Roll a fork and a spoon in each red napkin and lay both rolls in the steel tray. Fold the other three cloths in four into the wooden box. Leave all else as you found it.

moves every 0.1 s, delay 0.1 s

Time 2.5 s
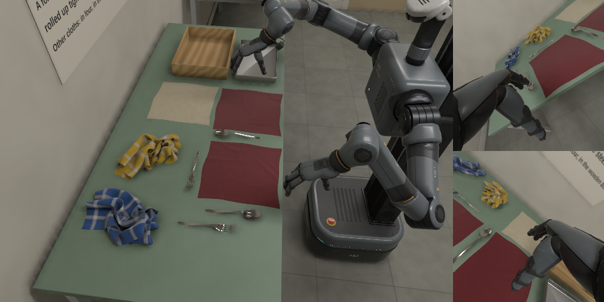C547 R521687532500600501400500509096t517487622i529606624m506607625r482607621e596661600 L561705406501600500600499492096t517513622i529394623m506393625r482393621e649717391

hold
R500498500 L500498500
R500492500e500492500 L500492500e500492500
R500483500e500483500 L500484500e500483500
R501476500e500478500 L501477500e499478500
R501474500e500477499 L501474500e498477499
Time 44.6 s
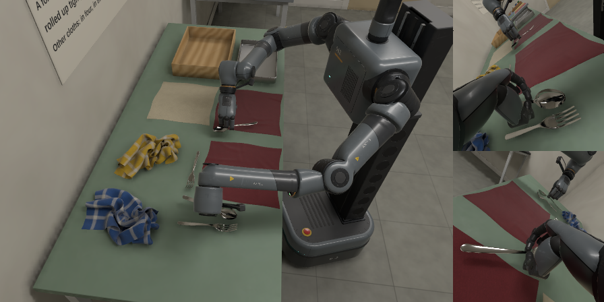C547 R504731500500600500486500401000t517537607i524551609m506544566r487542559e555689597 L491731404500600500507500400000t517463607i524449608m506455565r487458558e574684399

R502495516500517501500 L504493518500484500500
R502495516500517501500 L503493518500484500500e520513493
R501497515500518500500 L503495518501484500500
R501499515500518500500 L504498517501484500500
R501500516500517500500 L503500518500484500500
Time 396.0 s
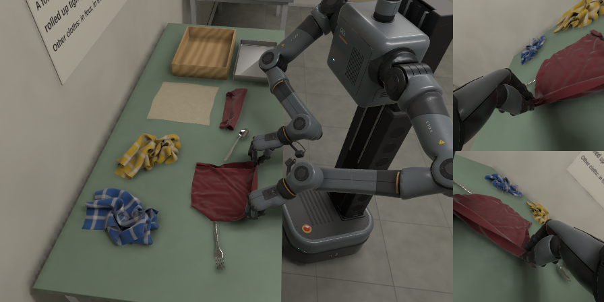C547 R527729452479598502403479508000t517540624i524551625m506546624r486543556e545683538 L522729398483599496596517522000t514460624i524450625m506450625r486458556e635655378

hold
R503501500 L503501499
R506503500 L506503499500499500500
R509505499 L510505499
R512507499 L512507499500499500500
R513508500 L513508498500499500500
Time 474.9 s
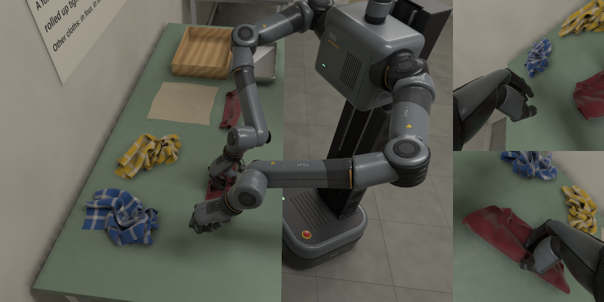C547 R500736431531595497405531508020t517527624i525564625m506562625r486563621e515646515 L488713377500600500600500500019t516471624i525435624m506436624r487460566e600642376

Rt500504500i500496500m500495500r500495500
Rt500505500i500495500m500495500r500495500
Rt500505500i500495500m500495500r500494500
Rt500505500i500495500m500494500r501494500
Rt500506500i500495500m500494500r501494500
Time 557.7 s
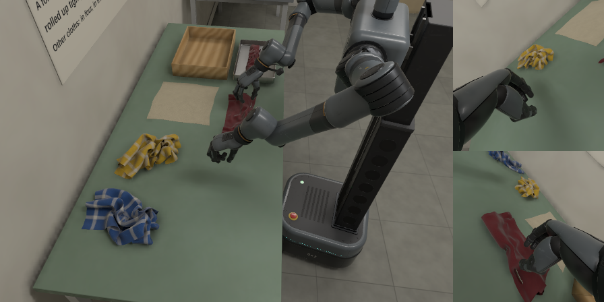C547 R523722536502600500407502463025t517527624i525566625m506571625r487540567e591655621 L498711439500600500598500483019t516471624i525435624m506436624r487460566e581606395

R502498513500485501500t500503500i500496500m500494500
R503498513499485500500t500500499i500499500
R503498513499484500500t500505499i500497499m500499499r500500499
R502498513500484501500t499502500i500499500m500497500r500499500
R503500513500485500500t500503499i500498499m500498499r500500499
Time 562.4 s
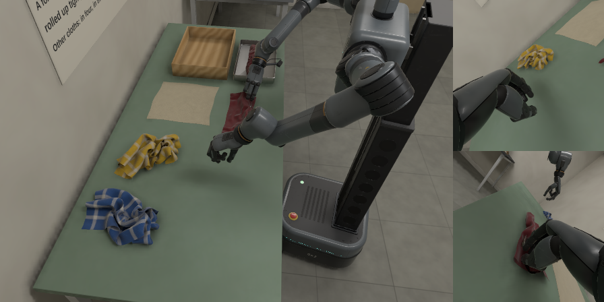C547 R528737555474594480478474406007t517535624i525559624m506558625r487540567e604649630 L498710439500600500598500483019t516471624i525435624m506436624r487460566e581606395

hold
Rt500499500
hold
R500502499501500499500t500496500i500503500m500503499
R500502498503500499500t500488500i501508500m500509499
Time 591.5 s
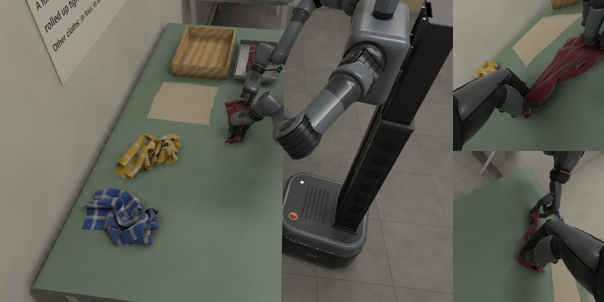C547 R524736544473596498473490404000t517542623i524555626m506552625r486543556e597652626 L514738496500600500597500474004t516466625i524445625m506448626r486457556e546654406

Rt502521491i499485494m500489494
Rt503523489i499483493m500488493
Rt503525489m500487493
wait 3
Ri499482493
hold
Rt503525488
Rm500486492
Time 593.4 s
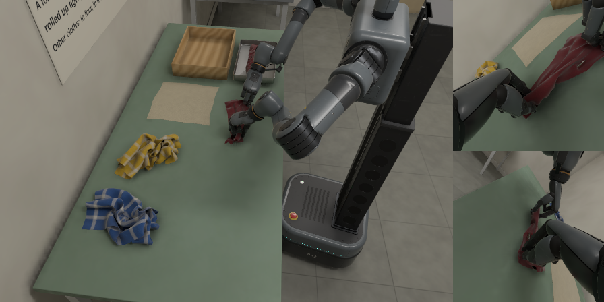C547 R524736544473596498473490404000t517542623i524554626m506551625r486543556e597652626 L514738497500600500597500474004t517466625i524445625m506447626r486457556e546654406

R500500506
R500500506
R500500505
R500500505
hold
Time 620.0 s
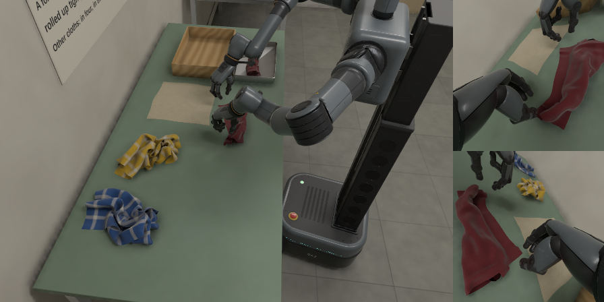C547 R497726546507600503416508447019t517528624i525563625m506564624r487540567e576640612 L500726490507600497586492450023t517473623i525434624m506434624r487460567e548637402

R501501497502507496500t500504500i499494500m500495500 L501502505498496496500t500497500i500504500m500504500
R501501496502507496500t500504500i499493499m500495500 L501502505497496496500t500496500i500504500m500505500
R501501496502508496500t500504500i499493499m500495500 L501502505497495496500t500496500i500504500m500505500
R501501496502508496500t500504500i499495500m500495500 L501503505498495496500t500496500i500504500m500505500
R501502496503507496500t500505500m500495500 L501502505498496496500t500496500i500504500m500505500
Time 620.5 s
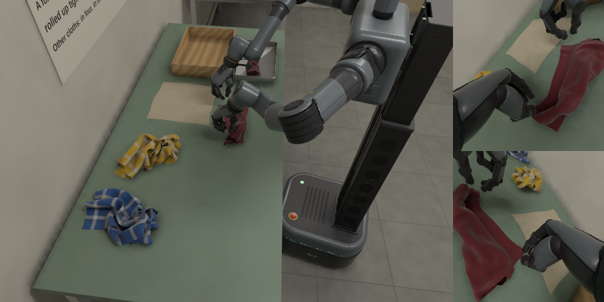C547 R498727544516599505410516459004t517534624i524553625m506556625r487540567e573640609 L501727492516599494589483458011t517468623i525440624m506441624r487460567e544639406

R501502496503507496500t500505500i500498500m500495500 L501502505498496496500t500496500i500504500m500505500
R501502496502508496500t500505500 L502503505498495496500t500496500i500504500m500505500
R501504496502508496500t500505500e493499491 L502505505498495496500t500496500i500504500m500505500e490502511
R501507495502507496500t500502499i500499499 L502507507498496496500t500496500i500505500e491505510
R502510494t500506498i500496499m500497499r500500499 L502510507t500496500e492508510
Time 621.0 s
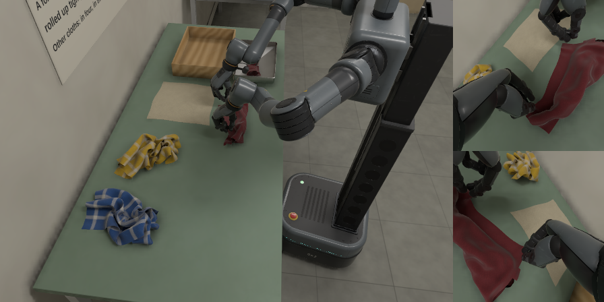C547 R498729542524597506407525473000t517540624i524552625m506551625r487540567e570641604 L502729495524597492591475467000t517462624i524446625m506448625r487460567e540641410

R502512493t501510496i499494497m500495497r500500497 L503513507t500498500i500501500
R502512494500500500500t500503499i500497499m500498499 L502512505t500496499i500502499m500502499r500500499
R502510495r500500497 L503510504t501491497i500505498m500504498r500500497
R501506497r500500497 L501505503t501487495i499507497m500506497
Lt501495498i500503499m500502499r500500497
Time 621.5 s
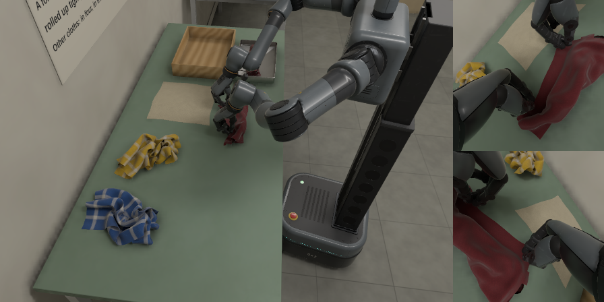C547 R499734539525597506407526474000t516540623i524552625m506550624r487540563e569644602 L504735498524597491591474467000t517459623i524448624m506450624r487460565e538645413

Rr500501498 L500500500t501498500i500502500m500501500r500500497
Rr500501499 Lr500500497
Lt500498499i500502499r500499498
Lt500497499i500503499m500500499
Lr500499501
Lt501496499r500500501
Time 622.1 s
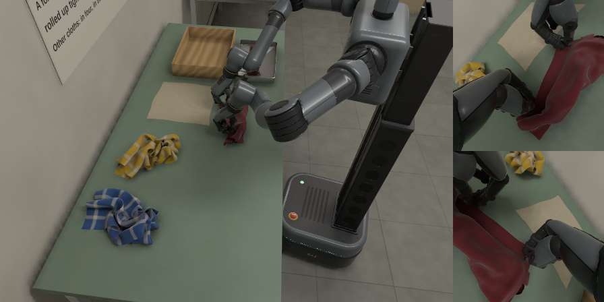C547 R499735539525597506407525474000t516540623i524551625m506550624r487541561e569644602 L504735498524597491591474467000t517459623i524448625m506450624r487459560e538645413

R500501500 L501501500m500501500
R501503499 L503503500
R501504499 L505505499
R501504499 L505505499
R501503499 L504503500t501494498i500504498m500504499
R501502499 Lt501489496i499506497m500506497r500500499
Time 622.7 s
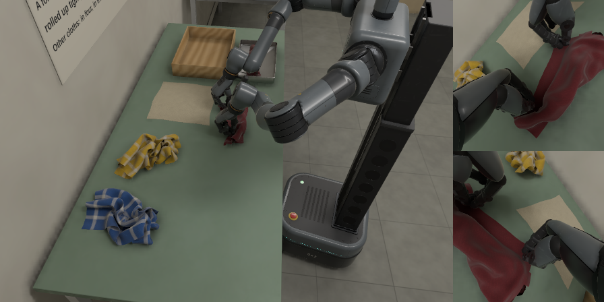C547 R500736539525597507407525474000t516540623i524551625m506550624r487541561e569645601 L505737498524597491591474467000t517459623i524448625m506450624r487459561e538646413

Lt501487495i499507497m500507497r500499498
Lr500500497
Lr500499497
R500501500 L500502500
R500504500 L500504500r500499498
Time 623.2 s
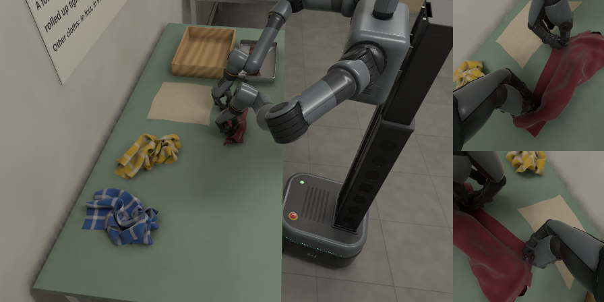C547 R500737539525597506407525474000t516540623i524551625m506550624r487541561e569646601 L506737498524597491591474467000t517458623i524448624m506452624r487458558e538646413

R500505500 L500504500
Ri500496499 L500502500
Rt501508498i499494499m500497499 Lt502488496
Rt502513496i499492498m500495498r500501499
Rr500501498
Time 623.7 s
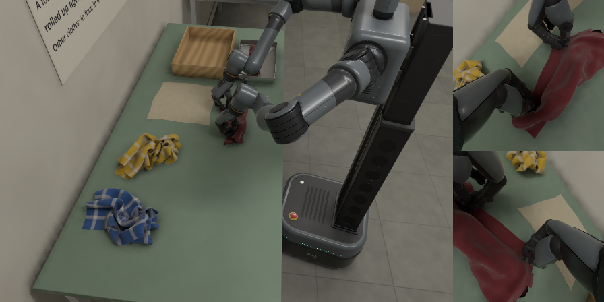C547 R500738539525597506407525474000t516540623i524550625m506549624r487541561e568646601 L506738498524597491591474467000t517458623i524449624m506452624r486457556e538647413

Ri499492497m500495497r500501497
R499501501 L498501500
R497501502r500501498 L496501499
R495501502t502513495 L494501499
R494501502 L493501500
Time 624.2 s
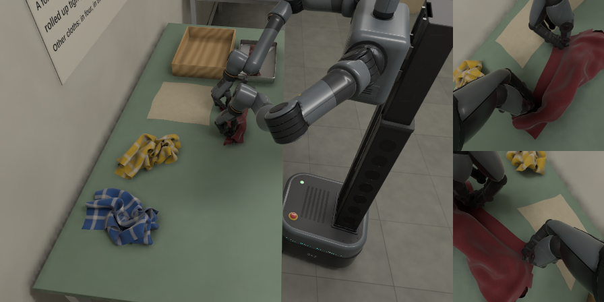C547 R499738539525597506407525474000t516540623i524549624m506548623r486543557e568647600 L504738498524597491591474467000t517458623i524449624m506452624r486457556e538647413

R493501503 L493501500
R493501503 L492501500
R494501502 L492501500
R494501502 L492501499
R494501502 L492501499
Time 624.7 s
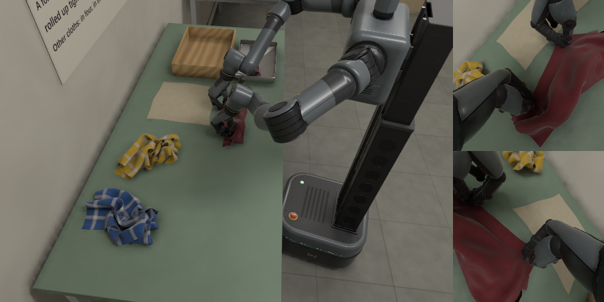C547 R496738540525597506407525474000t516540623i524549624m506548623r486543557e568647599 L501738498524597491591474467000t517458623i524449624m506452624r486457556e537647414

R494501502 L493501499
R494501503 L493501500
R494501503 L492501500
R494501502 L493501499
R495501502 L494501499
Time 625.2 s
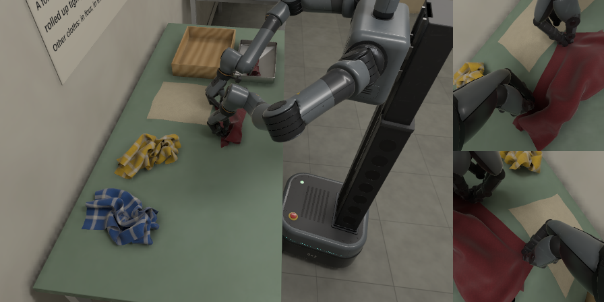C547 R492738541525597506407525474000t516540623i524549624m506548623r486543557e567647597 L497738497524597491591474467000t517458623i524449624m506452624r486457556e536647415

R496501502 L495501499
L497501500
hold
hold
hold
hold
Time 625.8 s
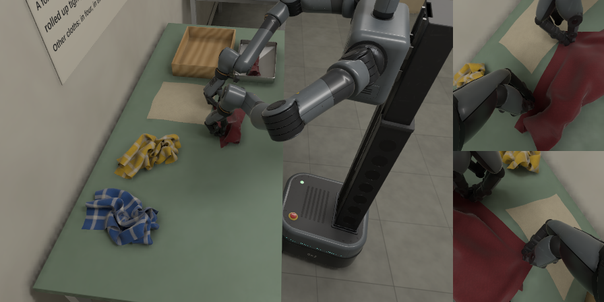C547 R491738542525597506407525474000t516540623i524549624m506548623r486543557e567648597 L495738497524597491591474467000t517458623i524449624m506452624r486457556e536647415

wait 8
R499493500t502511496i500496498m500498499r500499500e500492501 L500494499t501491496i500504498m500502498r500500501
R499486500t502499499i501507501m500508501r500498504e499488502 L500487499t501501499i500495500m500493500r500501504
R500484500500497501500t501486500i502518501m500516501r500500506 L499483500501504501500t500514501i501488501m500486501r500500507
R502486501499493502500t501482500i502522500m500518501r500498508 L500485500501509502500t500518501i501485501m500483501r500502508
R501490502498491503500t500485501m500516501r500499506 L500490500502512503500i501486500m500485501r500502506
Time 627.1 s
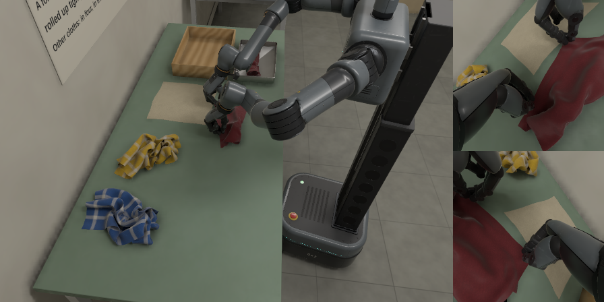C547 R491734542524597507407525473002t517537623i524555626m506556624r487542560e566644598 L495734497524597491590475465000t517461623i524444624m506445624r487458560e537644414

R501495501498489503500r500499504 L500495499502514503500m500491500
R501497501498489503500 L500497499502515502500t500503500
R501497501498489503500 L500497499502515502500i500499500
R501497502498489503500 L500497499503515503500
R501497502498489503500 L500496498503515503500e504490495
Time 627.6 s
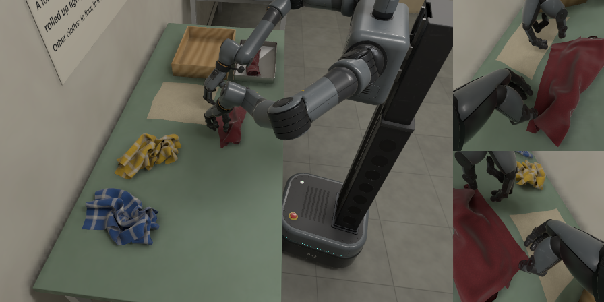C547 R491730543516598507414518452033t517522624i526571624m506572625r487541567e569642603 L495730497515598490577481439030t517476624i526430624m506430625r487460566e540640410

R501497502498489503500 L500497498502514503500
R501498501498489503500 L499497499502514503500
R501498501498489503500 L500498499503515503500
R501497501498489503500 L500497499503515503500
R501498501498489503500 L501498499502514502500
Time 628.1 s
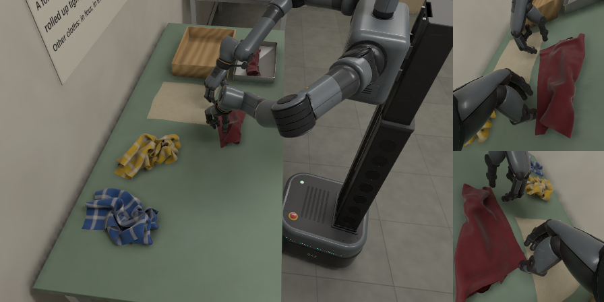C547 R491729543509599507424512436033t517522624i526571625m506572625r487541567e571642605 L494729496508599491560488421030t517477624i526430625m506430625r487460566e541637409

R502501500498488502500 L501500500502514502500
R502503498498488502500 L501502501503515501500
R501504497498487501500 L501503502503515500500
R501504497498487501500 L502504502502515500500
R501504497498487501500 L501504502501515501500
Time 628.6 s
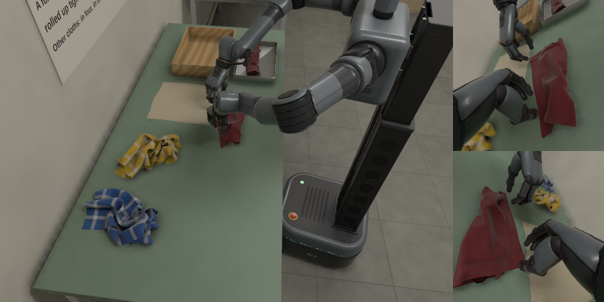C547 R492729543504600504440506420033t517522624i526571625m506572625r487541567e572645606 L495729496503600495537494407030t517477624i526430625m506430625r487460566e540634410

R501504497498487501500 L501504502502515501500
R501504497498487501500e497509494 L501504502502515500500
R501504497498488501500 L502504502502516500500e495502506
R501503497498488501500 L502504502502515501500
R501503498498490501500 L501502502501512501500
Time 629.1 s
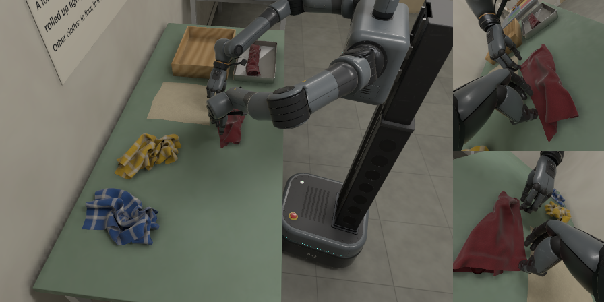C547 R492732541501600501463501407033t517522624i526571625m506572625r487541567e571651603 L495732497500600499506499400030t517477624i526430625m506430625r487460566e537634413

R501503499499493501500 L502502501501509500500
R501501499500496500500
L500501500
R500500500500500500500
hold
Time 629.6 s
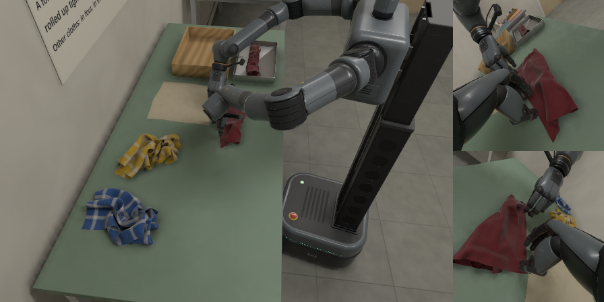C547 R492733540500600500471500404033t517522624i526571625m506572625r487541567e570653601 L496733498500600500496500400030t517477624i526430625m506430625r487460566e536636414

hold
R501501500 L501501500
R502502499 L502503500
R502504498 L503506501
R502506497 L504507501500501500500
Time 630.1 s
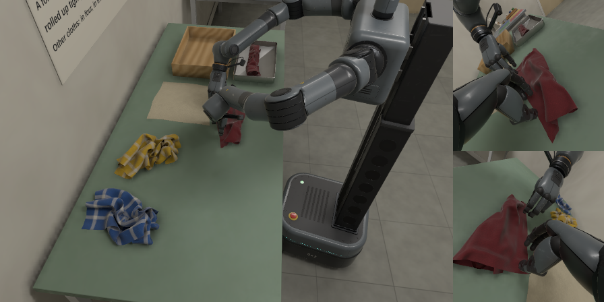C547 R493734540500600500471500404033t517522624i526571625m506572625r487541567e571654601 L496734498500600500496500400030t517477624i526430625m506430625r487460566e536637414

R502505497 L503506501
R502503498 L502504501
L501502500
hold
R500500500
hold
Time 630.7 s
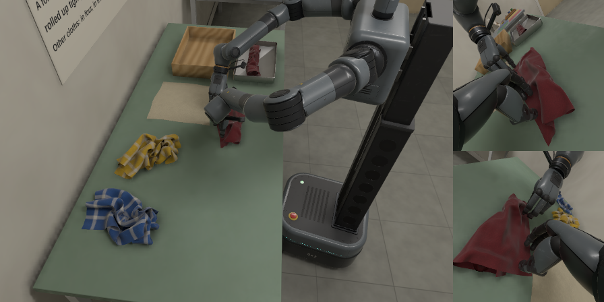C547 R494736539500600499471500404033t517522624i526571625m506572625r487541567e571655601 L497736499500600500495500400030t517477624i526430625m506430625r487460566e536638415

L500501500
R500503500 L500503500
R500505500 L500505500
R500504500
hold
hold
